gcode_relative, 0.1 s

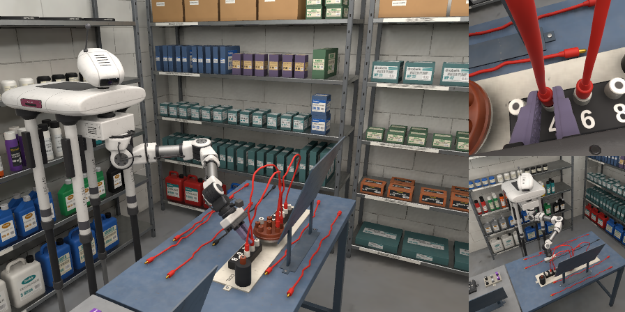R 920 -77 83, 70 0 -71, -1 -100 -1, 15. Base. Camera 1472 -1234 835, -45 84 -31, 88 47 -1

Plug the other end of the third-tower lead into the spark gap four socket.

G91 G1 X0.0 Y0.0 Z-1.0 A0.0 B0.0 C0.0 S27.4
